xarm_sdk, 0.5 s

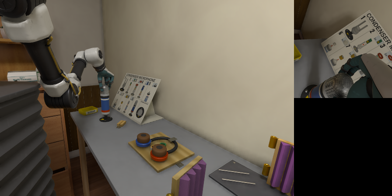R 554 -266 201, 0 0 -100, 93 -37 0, 41, tips 14 19 124, 24 75 125, 5 74 125, -10 40 57, -21 40 52. Base. Camera -410 -451 402, 96 -7 -26, -7 -100 2
arm.set_servo_cartesian([554.3, -265.9, 201.0, -179.8, 0.0, 68.0])
arm.set_gripper_position(359)
arm.move_thumb(14.3, 18.7, 124.3)
arm.move_index(24.2, 74.6, 125.4)
arm.move_middle(5.3, 73.9, 125.2)
arm.move_ring(-9.9, 40.4, 57.3)
arm.move_little(-21.3, 40.4, 51.9)
base.move(0.0, 0.0, 0.0)

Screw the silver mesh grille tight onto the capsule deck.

arm.set_servo_cartesian([554.5, -265.6, 201.2, -179.8, 0.2, 49.4])
arm.set_gripper_position(226)
arm.move_thumb(18.3, 55.4, 112.1)
arm.move_index(21.8, 54.3, 120.4)
arm.move_middle(5.3, 56.2, 118.6)
arm.move_ring(-10.1, 42.6, 55.9)
arm.move_little(-21.1, 40.8, 51.1)
base.move(0.0, 0.1, 0.0)
